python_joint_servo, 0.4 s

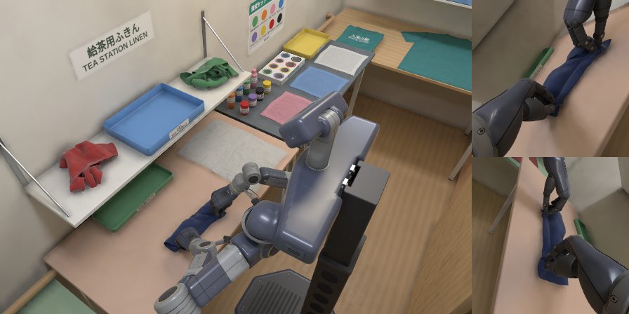R joints 68 10 -102 115 -164 71 157, 378 2 28, 19 -3 -98, 51 86 8, 0, tips 16 47 124, 21 60 126, 4 56 126, -13 50 122, -27 52 109. L joints 71 84 -140 122 -21 -35 92, 395 194 27, 27 -1 -96, -84 49 -24, 0, tips 15 -49 123, 22 -62 125, 3 -60 126, -12 -55 122, -27 -57 109. Torso joints 609. Base. Camera -138 729 1279, 36 -59 -72, -85 -52 0
right.servo_j([1.182, 0.175, -1.781, 2.015, -2.854, 1.233, 2.732])
right.gripper.move(0.000)
right.move_thumb(0.016, 0.047, 0.124)
right.move_index(0.021, 0.060, 0.126)
right.move_middle(0.004, 0.056, 0.126)
right.move_ring(-0.013, 0.050, 0.122)
right.move_little(-0.027, 0.052, 0.109)
left.servo_j([1.236, 1.473, -2.450, 2.133, -0.363, -0.607, 1.603])
left.gripper.move(0.000)
left.move_thumb(0.015, -0.049, 0.123)
left.move_index(0.022, -0.062, 0.125)
left.move_middle(0.003, -0.060, 0.126)
left.move_ring(-0.012, -0.055, 0.122)
left.move_little(-0.027, -0.057, 0.109)
torso.move(0.609)
base.move(0.000, 0.000, 0.000)

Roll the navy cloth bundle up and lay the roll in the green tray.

right.servo_j([1.187, 0.160, -1.781, 2.012, -2.871, 1.241, 2.762])
right.move_thumb(0.018, 0.071, 0.113)
right.move_index(0.020, 0.044, 0.120)
right.move_middle(0.005, 0.046, 0.122)
right.move_ring(-0.013, 0.051, 0.122)
left.servo_j([1.228, 1.453, -2.448, 2.142, -0.323, -0.666, 1.623])
left.move_thumb(0.018, -0.071, 0.113)
left.move_index(0.020, -0.048, 0.121)
left.move_middle(0.004, -0.052, 0.122)
torso.move(0.610)
